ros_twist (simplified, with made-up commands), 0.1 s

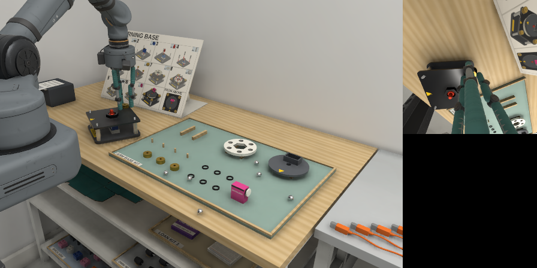R 553 308 874, 0 0 -100, 96 28 0, 33. Camera -171 -648 1319, 69 58 -43, 64 -77 1

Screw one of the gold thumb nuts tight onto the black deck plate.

twist: {linear: {x: 0.006, y: 0.002, z: 0.000}, angular: {x: 0.01, y: 0.00, z: 0.21}}
gripper: {position: 0.019}
